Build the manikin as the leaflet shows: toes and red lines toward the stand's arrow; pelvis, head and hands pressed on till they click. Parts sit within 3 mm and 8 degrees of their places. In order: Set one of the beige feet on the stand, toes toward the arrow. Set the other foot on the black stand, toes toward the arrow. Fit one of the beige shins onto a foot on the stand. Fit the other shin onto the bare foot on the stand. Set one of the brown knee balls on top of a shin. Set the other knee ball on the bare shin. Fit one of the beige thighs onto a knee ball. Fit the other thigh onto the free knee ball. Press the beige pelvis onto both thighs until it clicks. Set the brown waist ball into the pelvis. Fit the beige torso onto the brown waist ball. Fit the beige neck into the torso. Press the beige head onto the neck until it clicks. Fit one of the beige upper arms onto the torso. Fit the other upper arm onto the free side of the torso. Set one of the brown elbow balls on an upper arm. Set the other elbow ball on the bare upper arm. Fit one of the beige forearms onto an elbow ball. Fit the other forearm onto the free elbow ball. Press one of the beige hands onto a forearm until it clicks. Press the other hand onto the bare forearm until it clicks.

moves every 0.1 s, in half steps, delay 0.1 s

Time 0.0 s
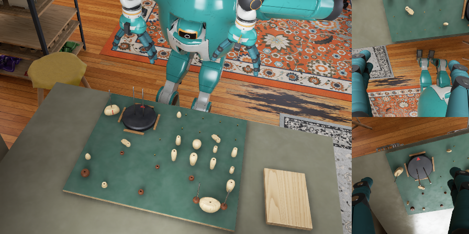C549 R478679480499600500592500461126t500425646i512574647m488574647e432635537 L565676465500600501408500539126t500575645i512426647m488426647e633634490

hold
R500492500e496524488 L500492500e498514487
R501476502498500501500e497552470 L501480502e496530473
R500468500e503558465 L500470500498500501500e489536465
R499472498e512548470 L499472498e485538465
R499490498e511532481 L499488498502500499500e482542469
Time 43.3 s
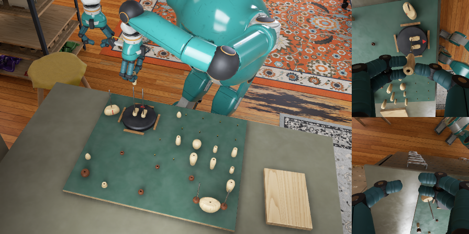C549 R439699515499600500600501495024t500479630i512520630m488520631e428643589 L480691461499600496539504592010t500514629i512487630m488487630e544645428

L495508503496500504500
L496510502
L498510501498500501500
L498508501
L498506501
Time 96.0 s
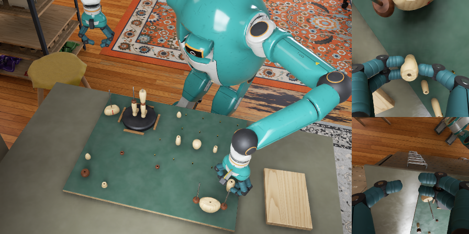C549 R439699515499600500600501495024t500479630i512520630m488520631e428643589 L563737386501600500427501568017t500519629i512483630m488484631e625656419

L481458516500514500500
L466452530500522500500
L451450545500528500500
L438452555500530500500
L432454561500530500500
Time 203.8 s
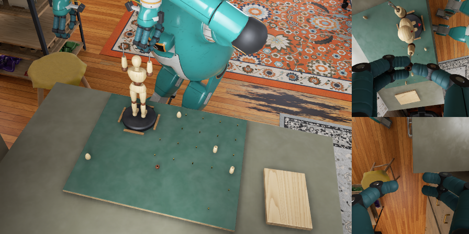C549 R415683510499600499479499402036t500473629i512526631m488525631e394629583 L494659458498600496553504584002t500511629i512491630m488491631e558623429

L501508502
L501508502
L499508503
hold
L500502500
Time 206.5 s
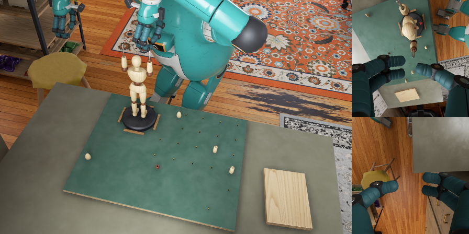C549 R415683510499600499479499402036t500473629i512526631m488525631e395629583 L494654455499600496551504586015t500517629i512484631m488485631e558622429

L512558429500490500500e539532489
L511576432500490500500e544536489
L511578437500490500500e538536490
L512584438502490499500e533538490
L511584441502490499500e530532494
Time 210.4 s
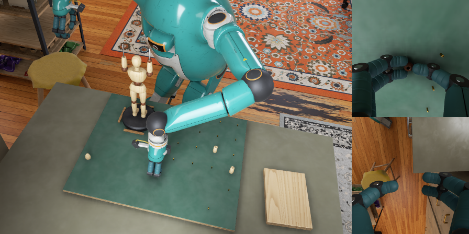C549 R415683510499600499479499402036t500473629i512526631m488525631e394629583 L503745406501600501522499598005t500512629i512489631m488489631e570657419

Lt500500499i500501499m500501499
Lt500498498i500501498m500502498
Li500499499
Lt500496498i500501499m500502499
Lt500497499
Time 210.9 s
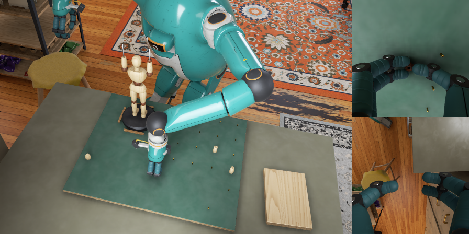C549 R415683510499600499479499402036t500473629i512526631m488525631e394629583 L503745406501600501522499598004t500512629i512491630m488490630e570657419

hold
Li500502499m500503499
hold
L500498500
L500494500
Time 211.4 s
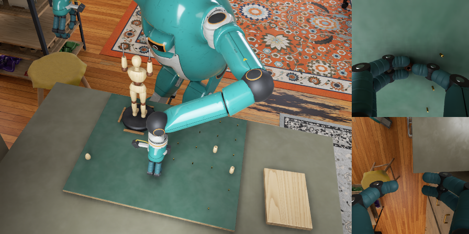C549 R415683510499600499479499402036t500473629i512526631m488525631e394629583 L503745406501600501522499598003t500511629i512491630m488490630e570656419

L500482500
L500464500500502500500
L498444501500504500500t500497499
L500426500500506500500m500503498
L499412503500508500500m500504498e512464510
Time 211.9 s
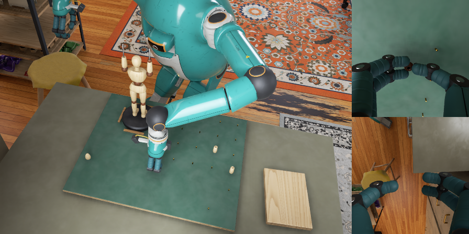C549 R415683510499600499479499402036t500473629i512526631m488525631e394629583 L503737406501600501523499597003t500511629i512491630m488490631e572654420

L497400504500510500500i500503499
L495394507500514500500
L495394512500514500500t500496498
L491394518500516500500
L486396527500516500500m500505498
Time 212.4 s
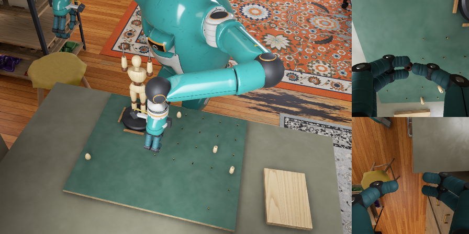C549 R415683510499600499479499402036t500473629i512526631m488525631e394629583 L502706408500600500535500594002t500511629i512491630m488490631e575644423

L482402536500516500500e485468505
L477406543500518500500
L472410552500520500500
L468416558500520500500
L467422563500520500500
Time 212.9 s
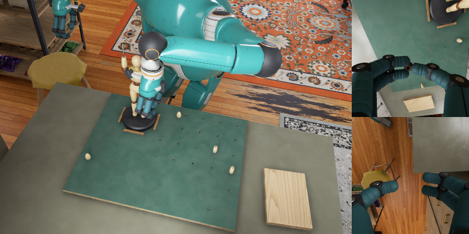C549 R415683510499600499479499402036t500473629i512526631m488525631e394629583 L496680420499600500551501586002t500511629i512491630m488491631e568635424

L463428570500518500500e453466505
L459432576498518501500e447458511
L459440579498520501500
L458446581500520500500
L455452585500520500500
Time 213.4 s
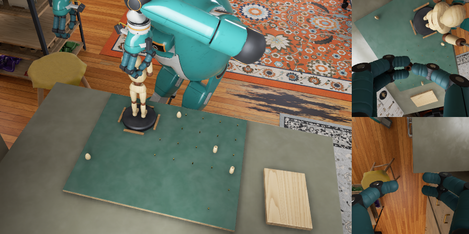C549 R415683510499600499479499402036t500473629i512526631m488525631e394629583 L485661440498600499566502575002t500511629i512491631m488491631e553626427

L455462585500518500500
L459474579500516500500e442470522
L469490560500514500500
L479508539501512502500
L489516519501508502500
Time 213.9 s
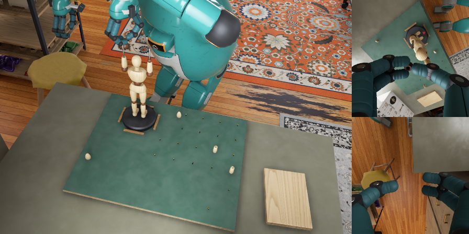C549 R415683510499600499479499402036t500473629i512526631m488525631e395629583 L475653459498600498576503565002t500511629i512491631m488491631e540619431

L496510506
L499502503500502500500
L500500500
hold
L500502500
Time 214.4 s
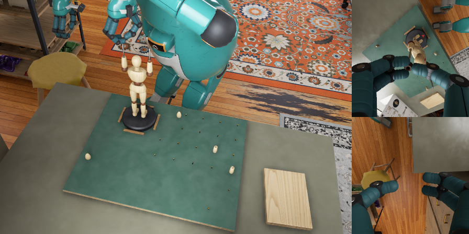C549 R415683510499600499479499402036t500473629i512526631m488525631e394629583 L473655462497600499579503562002t500511629i512491631m488491631e538620431

L497506504498500501500
L496508506
L497510504498500501500
L499510503498500501500
L498508501
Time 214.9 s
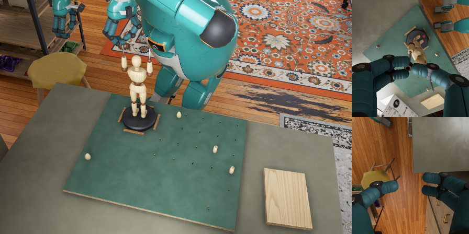C549 R415683510499600499479499402036t500473629i512526631m488525631e394629583 L473658463497600497579504561002t500511629i512491631m488491631e538620431

L498508501
L500508500
L502508499
L500508500
L500508500
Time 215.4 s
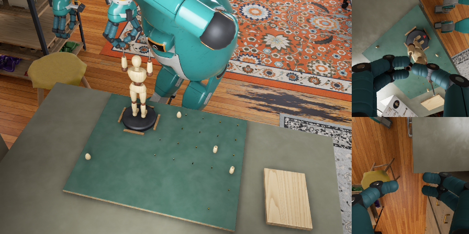C549 R415683510499600499479499402036t500473629i512526631m488525631e394629583 L473660463497600497579504561002t500511629i512491631m488491631e538621431

hold
L500502500
hold
hold
L500514500
L500528500
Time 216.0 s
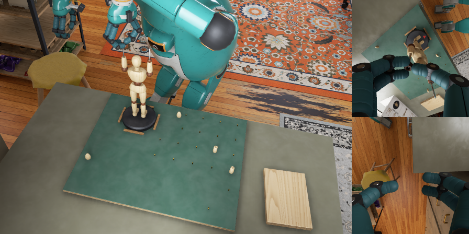C549 R415683510499600499479499402036t500473629i512526631m488525631e395629583 L473662463497600497579504561002t500511629i512491631m488491631e538622430

L500536500
L500538500e502510495
L500534500e503506496
L500524500
L500514500
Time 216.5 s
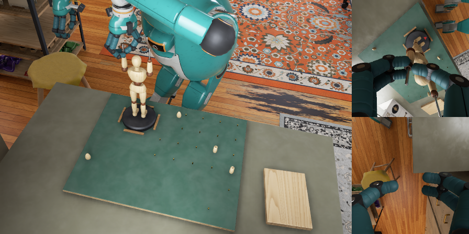C549 R415683510499600499479499402036t500473629i512526631m488525631e395628583 L473671463497600497579504561002t500511629i512491631m488491631e538625429

hold
hold
hold
hold
hold
L500498500t500497498m500503498
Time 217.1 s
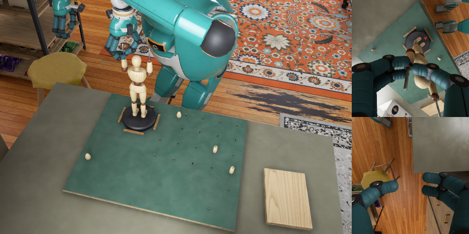C549 R415683510499600499479499402036t500473629i512526631m488525631e395629583 L473671463497600497579504561002t500511629i512491631m488491631e538625428

L500496500t500501499i500499499m500499499
L500490500t500505500i500495500m500495499
L500482500t500506501i500493500m500493500
L500466500t500505501i500493501m500494500
L498450501
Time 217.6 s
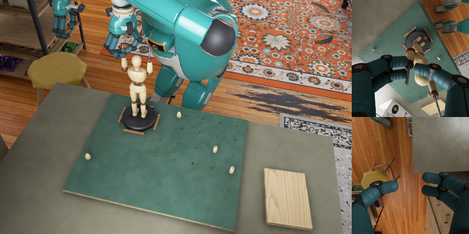C549 R415683510499600499479499402036t500473629i512526631m488525631e395629583 L473668463497600497579504561012t500515629i512486630m488486630e538624429

L499442503i500498500m500499500
L504438500499498498500
L523440488499490498500e520474513
L547448479500482500500
L571476467503478501500
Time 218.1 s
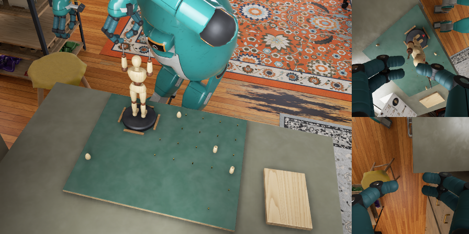C549 R415683510499600499479499402036t500473629i512526631m488525631e394629583 L476652462497600497576504565016t500517629i512484631m488484630e542618432

L583508461502478499500
L587528459502480499500
L585536460502482499500e598530491
L583542461501482497500e600530499
L582544462501480497500
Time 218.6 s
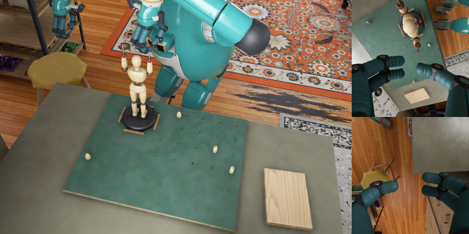C549 R415683510499600499479499402036t500473629i512526631m488525631e394629583 L499656451498600498561503579016t500517629i512484631m488484630e569625429

L580548463502480499500
L580550463502482499500
L578554464502482499500
L574556465502482499500
L573558466499482498500
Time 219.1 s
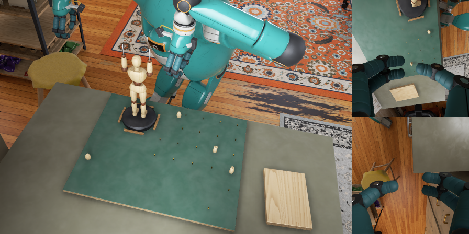C549 R415683510499600499479499402036t500473629i512526631m488525631e394629583 L521671441498600499546501589016t500517629i512484631m488484630e595637435

L571560467499482498500
L569566468502482499500
L567568469502482499500e562530552
L562570472499482498500
L556576472499482498500
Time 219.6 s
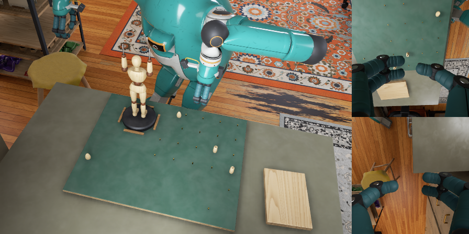C549 R415683510499600499479499402036t500473629i512526631m488525631e394629583 L540689432499600500530500595016t500517629i512484631m488484630e614645449

L550584475499480498500
L544586480499482498500
L532590484500484500500e516504523
L522594489500484500500e506504508
L513588494500486500500
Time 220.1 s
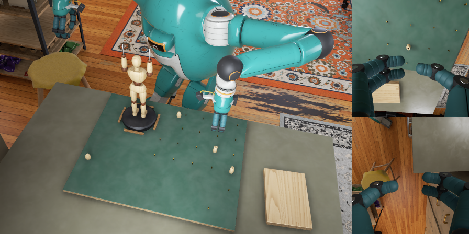C549 R415683510499600499479499402036t500473629i512526631m488525631e394629583 L552713426501600501513499599016t500517629i512484631m488484630e619646456

L505576497500490500500
L502560499500492500500
L500544500
L500524500498498501500
hold
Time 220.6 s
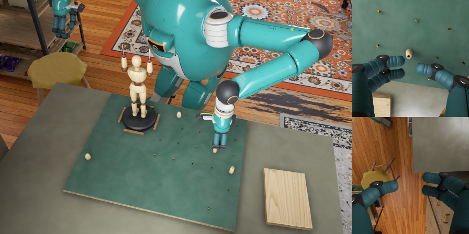C549 R415683510499600499479499402036t500473629i512526631m488525631e394629583 L554730426501600501506499600016t500517629i512484631m488484630e617645453

hold
hold
L500510500
L502524499
L502534499500498500500
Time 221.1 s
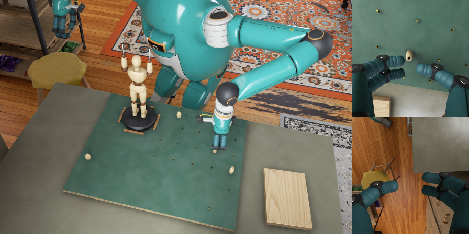C549 R415683510499600499479499402036t500473629i512526631m488525631e394629583 L554732426501600500505500600016t500517629i512484631m488484630e616645452

L502540499
L500540500
L500536500
L499526498
L500518500
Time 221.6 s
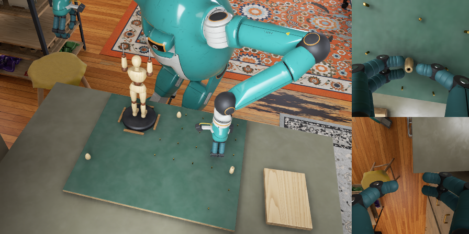C549 R415683510499600499479499402036t500473629i512526631m488525631e394629583 L554742426501600500505500600016t500517629i512484631m488484630e613645448

L500510500
hold
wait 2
Lt500494500i500505500m500505500
hold
Li500505500m500505500
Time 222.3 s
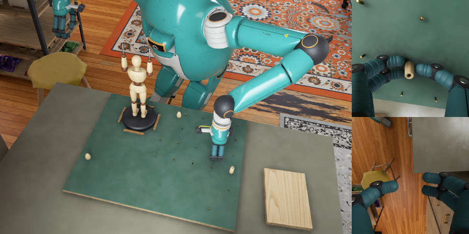C549 R415683510499600499479499402036t500473629i512526631m488525631e394629583 L554744426501600500505500600011t500514630i512486631m488486631e612645447

Lt500501500i500505500m500505500
Li500501500m500505500
L500500500t500500499m500500499
Lt500497498i500501499m500500499
Lt500496498
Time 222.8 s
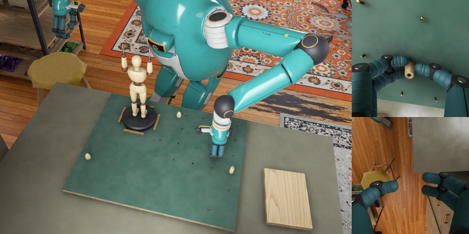C549 R415683510499600499479499402036t500473629i512526631m488525631e394629583 L554744426501600500505500600007t500514630i512489631m488490630e612645447

Li500502499
hold
Li500503499m500502500
Lm500502499
hold
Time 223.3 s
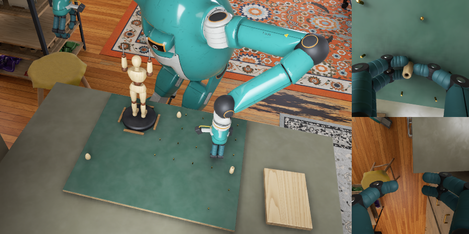C549 R415683510499600499479499402036t500473629i512526631m488525631e394629583 L554744426501600500505500600005t500512629i512489631m488490630e612645447

L500498500t500497499
L500492500
L500482500e510506511
L498472501500502500500i500504498
L493460504500506500500
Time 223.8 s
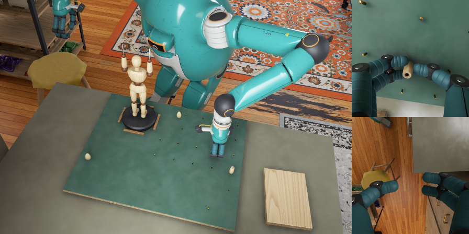C549 R415683510499600499479499402036t500473629i512526631m488525631e394629583 L554741426501600500505500600004t500512629i512489631m488491630e614645449

L482444509500510500500m500502500
L470430515500512500500
L460422522499514503500t500497499m500502499
L454418525499516503500
L451416527498518501500i500504498m500502499e488506481
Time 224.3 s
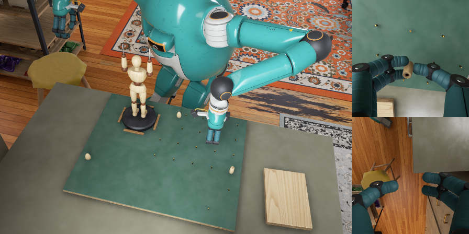C549 R415683510499600499479499402036t500473629i512526631m488525631e394629583 L547723429499600499516501599004t500512629i512490631m488491630e615645451

L447418528500518500500
L447418528501516502500
L447422528499518503500
L445420529499518503500
L445422529499518503500
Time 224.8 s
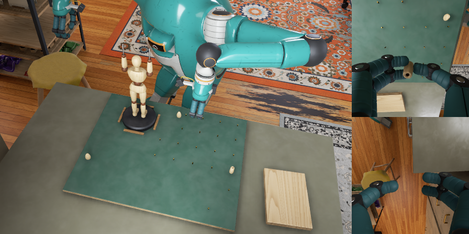C549 R415683510499600499479499402036t500473629i512526631m488525631e394629583 L532700437497600498532503595004t500512629i512490631m488491630e607643442

L444422530498518501500
L444420530498518501500
L444422530499518503500
L444424530499518503500
L444424530498516501500e427458478
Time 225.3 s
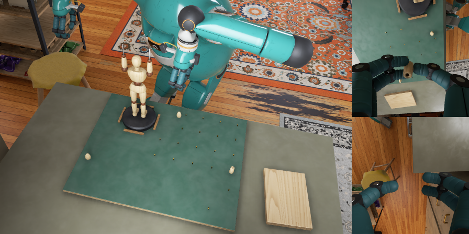C549 R415683510499600499479499402036t500473629i512526631m488525631e394629583 L516678446495600497548505588004t500512629i512490631m488491630e589635432

L442424531498516501500e424452486
L442426531498518501500
L444432530498518501500
L448444526498514501500
L457464521498512501500
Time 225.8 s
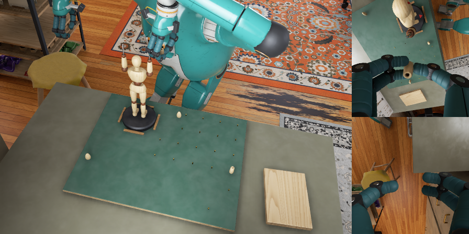C549 R415683510499600499479499402036t500473629i512526631m488525631e394629583 L500658454494600496561507579004t500512629i512490631m488491630e568623430

L470486517499512503500
L483500511499508503500
L493502504
hold
hold
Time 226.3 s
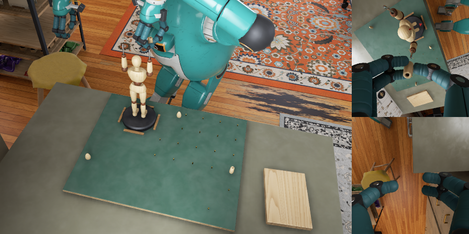C549 R415683510499600499479499402036t500473629i512526631m488525631e394629583 L494655457492600495567509574004t500512629i512490631m488491630e563621430

L500502500
L499504503
L497504504
L497506504502500499500
L497510504503500501500
L497510504
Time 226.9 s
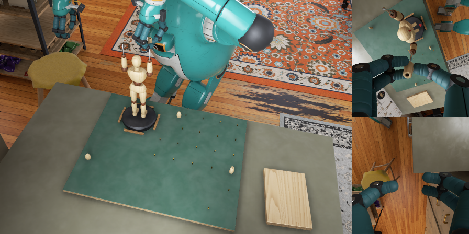C549 R415683510499600499479499402036t500473629i512526631m488525631e394629583 L494656458492600496567508574004t500512629i512490631m488491630e563621430

L498508501
L498506501
L500506500
L500508500e504498503
L500508500e505498502
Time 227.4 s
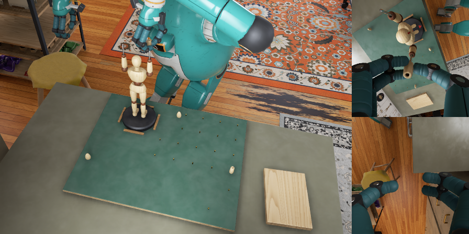C549 R415683510499600499479499402036t500473629i512526631m488525631e394629583 L494658458492600496567508574004t500512629i512490631m488491630e563622430

L501508502
L500508500
L500506500
hold
hold
